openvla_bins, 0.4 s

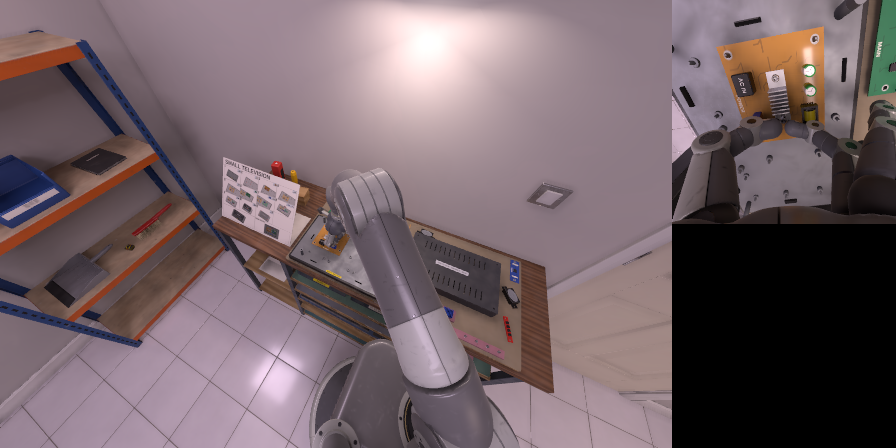R 8 69 997, -2 59 80, 63 -62 47, 2, tips 0 -14 158, 30 114 166, 0 11 161, -30 116 164. Base. Head 28 52. Camera 1741, 0 -62 -79

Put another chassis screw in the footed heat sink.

128 128 128 128 128 128 29 128 124 128 128 133 124 128 132 128 128 133 124 128 128 128 128 128
